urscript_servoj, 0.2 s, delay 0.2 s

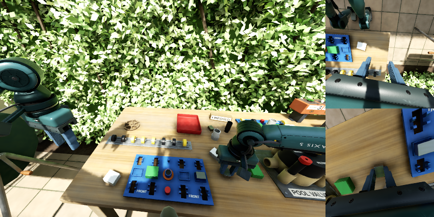R joints 105 59 -119 125 -94 73 -108, 363 -239 22, 1 0 -100, 14 99 0, 24. L joints 123 76 -103 125 109 -102 39, 331 310 193, -1 0 -100, 21 98 0, 49. Torso joints 291. Base. Camera 119 4 461, 85 4 -53, 5 -100 0
servoj([1.8293, 1.0384, -2.0775, 2.1852, -1.6365, 1.2656, -1.8774]) # right
rq_move(199) # right
servoj([2.1536, 1.3192, -1.7900, 2.1892, 1.8944, -1.7755, 0.6754]) # left
rq_move(142) # left
set_torso([0.291])
set_base([0.000, 0.000, 0.0000])

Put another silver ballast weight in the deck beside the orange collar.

servoj([1.8717, 1.0292, -2.0358, 2.2039, -1.5755, 1.3165, -1.7908]) # right
rq_move(255) # right
set_base([0.000, 0.000, -0.0001])
